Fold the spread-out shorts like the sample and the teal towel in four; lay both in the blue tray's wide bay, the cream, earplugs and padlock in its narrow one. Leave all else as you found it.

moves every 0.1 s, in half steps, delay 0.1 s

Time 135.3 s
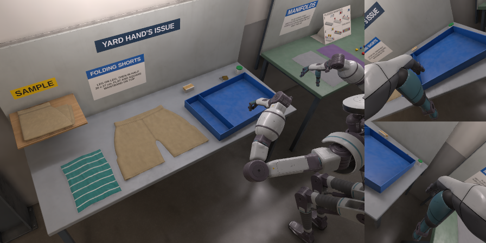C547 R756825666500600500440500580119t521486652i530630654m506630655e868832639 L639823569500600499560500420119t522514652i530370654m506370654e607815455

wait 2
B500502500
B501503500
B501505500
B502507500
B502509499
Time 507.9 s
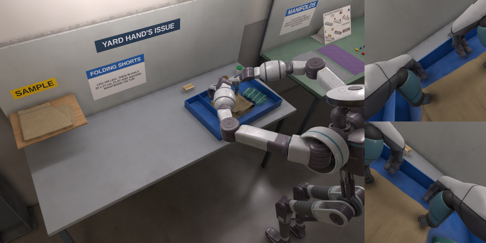C547 R615866680503600496438505579050t521523653i530593655m505593655e736777635 L576866655502600496552495415049t521477653i530407654m505406655e579804519

R503454497t500499500i500501500m500501500 L500454497
R503448497t500498500i500503500m500503500 L503448497t500503500i500498500m500498500
R503448497t500499500i500501500m500501500 L503448497499500499500t500502500
R506444500499502499500t500496500i500504500m500504500 L502444496t500505500i500495500m500495500
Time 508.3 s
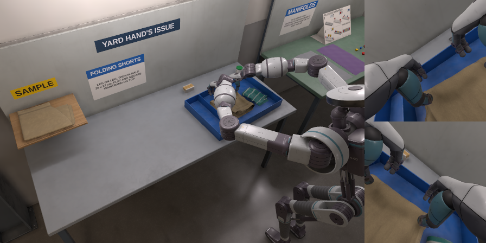C547 R615857679503600497438505579054t522521653i530595655m505595655e738772635 L576857654502600496552495415053t522479653i530405654m505405655e578800519

R510444505t500499500i500501500m500501500 L497442494499498499500t500501500i500499500m500499500
R514442509499504499500t500496500i500504500m500504500 L498440491497498497500t500504500i500496500m500496500e493466498
R519442512496504498500t500499500i500501500m500501500 L496438490496498498500t500501500i500499500m500499500
R525444515t500496500i500504500m500504500 L495438488496498498500t500505500i500496500m500496500
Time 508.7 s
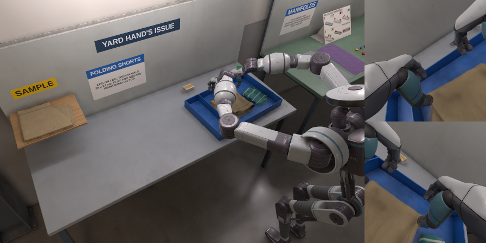C547 R617846680503600496440505580059t521518653i530598655m505598655e741767635 L576846653504600495553494415059t521482653i530402654m505402655e577795519

R530446521497502497500t500499500i500501500m500501500 L494442484t500501500i500499500m500499500
R533450524497504497500t500496500i500504500m500504500 L491444484499498499500t500504500i500496500m500496500
R532452523t500499500i500501500m500501500 L491446484499498499500t500501500i500499500m500499500
R532458523499502499500t500496500i500504500m500504500e524474500 L489452483497496497500t500504500i500496500m501496500
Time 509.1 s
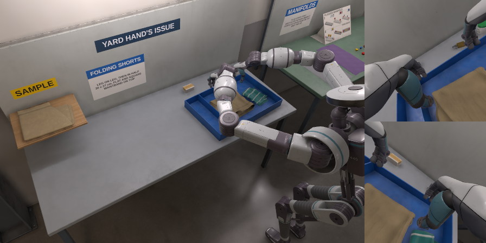C547 R622835683505600494441508581065t521515653i530601655m505601654e745762636 L575834650504600493554492416065t521485653i530399654m505399655e575789517

R534462523499502499500t500499500i500501500m500501500 L491454484t500501500i500499500m501499500
R532466523499502499500t500495500i500504500m500504500 L492462486497498500500t500504500i500496500m500496500
R526474519t500493500i500506500m501507500 L492470488497500500500t500507500i500494500m500494500e495478494
R515486513499502499500t500492500i500508500m501508500 L495480494t500508500i500492500m500492500
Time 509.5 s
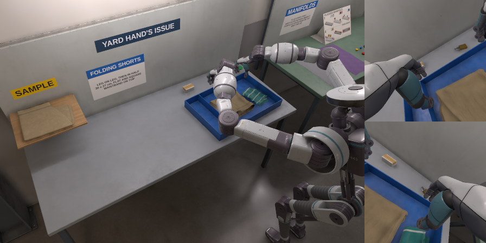C547 R629827688505600493443509581071t521513653i530604655m505604654e750758636 L573825647506600492555491417071t521488653i530396654m506396655e574785516

R505494506
hold
hold
hold
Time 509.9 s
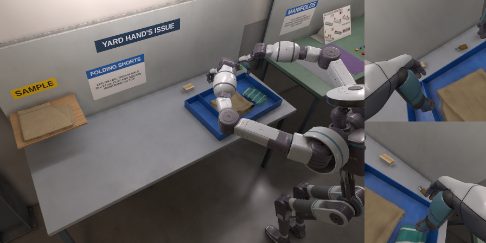C547 R631825689506600492443510582086t521505654i530611655m506611654e751757636 L573822646506599492555490417086t521495653i530388654m506388655e573782515

B504499500
B514495500
L499502501 B530489500
B544484499
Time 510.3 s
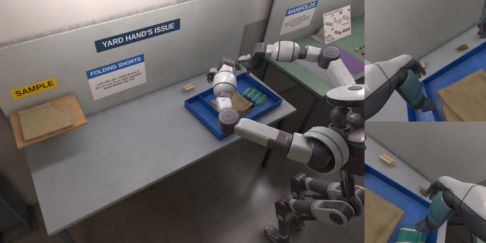C547 R630824690505600492443509582086t521505653i530611655m506611654e751757638 L572822647506600492555490417087t521495653i530388654m506388655e573783517

B554481499
B556480499
B551482500
B539486500
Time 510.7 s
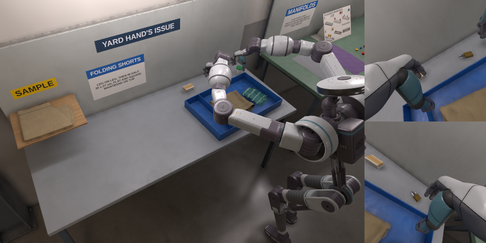C547 R625826712506600492444510582086t521505653i530611655m506611654e746757657 L567823669506599491555490417087t521495653i530388654m506388655e567783537

B524492500
hold
hold
hold
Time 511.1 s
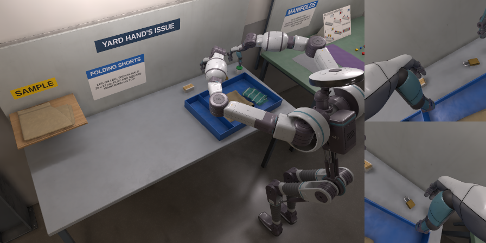C547 R621826724506599491444510582086t521505653i530611655m506611654e742757669 L563823681506599491555489417087t521495653i530388654m506388655e564782549

hold
hold
hold
hold
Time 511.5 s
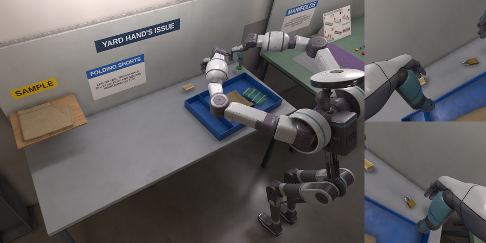C547 R622825722506600492444510582086t521505653i530611655m506611654e742757668 L563822679506599492555490417087t521495653i530388654m506388655e564783548

hold
hold
hold
R508504514 L483506508t500499500i500501500m500501500
